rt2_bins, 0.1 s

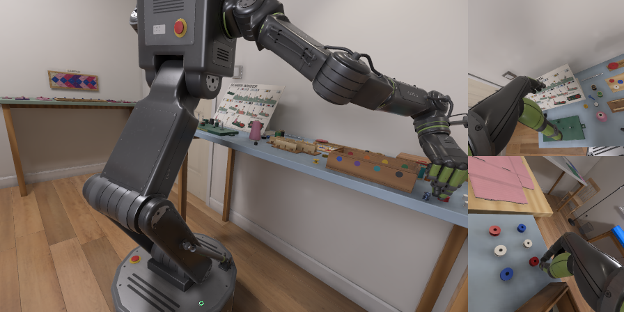R 79 -745 820, 0 0 -100, -90 -43 0, 0, tips 15 40 124, 17 51 125, 6 43 69, -10 41 62, -21 40 55. L 356 -57 1259, 0 0 -100, -100 0 0, 96, tips 15 12 123, 21 -106 124, 4 -106 125, -13 -107 122, -28 -104 102. Base. Camera -575 -528 1005, 85 45 -28, 49 -87 9

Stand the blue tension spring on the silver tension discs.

0 127 129 134 128 128 119 236 128 123 128 127 134 128 128 128 129 128 127 129 128 128 129 128 128 128 128 128 128 0 128 128 128 128 128 128 128 128 128 128 128 128 128 128 128 128 128 128
